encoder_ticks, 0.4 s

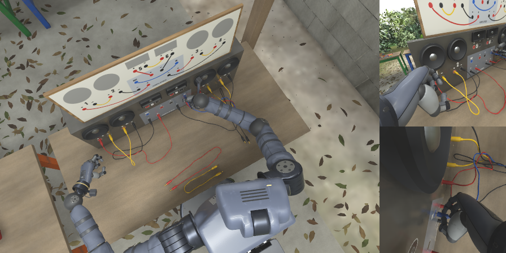R joints 44 20 -47 85 30 -84 156, 645 -98 137, 55 57 -62, -6 -71 -70, 0, tips 14 38 106, 18 58 108, 7 45 63, -11 43 56, -22 42 51. L joints -4 59 9 88 112 -54 -29, 505 418 206, 15 -57 -81, -93 19 -31, 12, tips 17 -28 106, 17 -66 108, 7 -44 74, -10 -40 66, -21 -39 60. Torso joints 804. Base. Camera 171 118 1355, 25 -13 -96, -47 -88 0
2551,2277,1508,3012,2387,1087,3824,0,14,38,106,18,58,108,7,45,63,-11,43,56,-22,42,51,2004,2724,2148,3049,3326,1437,1714,12,17,-28,106,17,-66,108,7,-44,74,-10,-40,66,-21,-39,60,804,0,0,2048

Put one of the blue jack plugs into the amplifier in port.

2574,2256,1514,2961,2389,1092,3816,0,22,64,85,26,29,82,7,44,63,-10,43,56,-22,42,51,2016,2723,2137,3042,3323,1436,1714,11,17,-28,107,17,-66,108,7,-44,74,-10,-40,66,-21,-39,59,804,0,0,2048
